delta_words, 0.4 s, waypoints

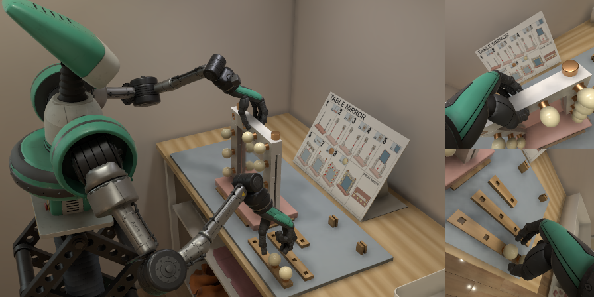R 121 942 1104, -9 94 -34, 91 21 35, 46, tips 15 16 125, 24 77 125, 6 78 126, -10 40 66, -21 39 60. L 80 725 1437, 8 98 -18, -91 -1 -42, 30, tips 16 -28 123, 21 -73 126, 4 -74 127, -13 -74 122, -27 -74 109. Base. Camera 1026, -1 49 87, 100 2 0

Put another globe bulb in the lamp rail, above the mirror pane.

R down 9 near 1 tipaway 0 close 11t500506500i500495500m500494500r500500500l500500500 L right 1 down 1 tipaway 0 close 16t503471489i499518495m500510497r500502500l500501500 B500500500
